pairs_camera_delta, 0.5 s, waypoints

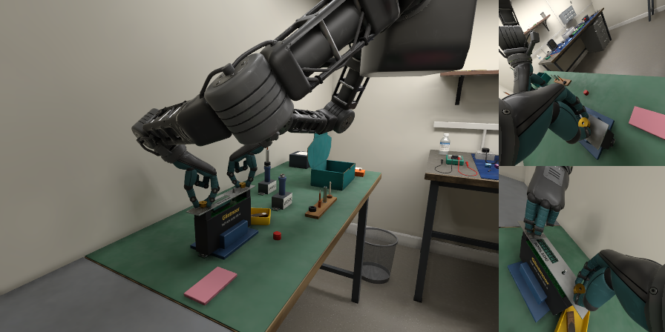R -22 53 932, 1 97 23, -99 -2 13, 14, tips 15 30 124, 24 60 125, 6 59 125, -10 40 59. L -121 93 777, 1 97 25, -91 12 -41, 14, tips 15 -31 124, 23 -60 126, 6 -59 125, -10 -42 56. Base. Camera 432, -1 -97 -24

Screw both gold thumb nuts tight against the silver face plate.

R: position x=+0 y=+0 z=-1 rotation rx=+1.2 ry=+39.8 rz=+9.6 grip=+5 thumb thumb_x=+0 thumb_y=-3 thumb_z=+0 index index_x=+0 index_y=+3 index_z=+0 middle middle_x=+0 middle_y=+3 middle_z=+0 ring ring_x=+0 ring_y=+0 ring_z=+0 | L: position x=-1 y=+0 z=+0 rotation rx=+0.3 ry=+38.2 rz=+9.5 grip=+5 thumb thumb_x=+0 thumb_y=+3 thumb_z=+0 index index_x=+0 index_y=-3 index_z=+0 middle middle_x=+0 middle_y=-3 middle_z=+0 ring ring_x=+0 ring_y=+0 ring_z=+0
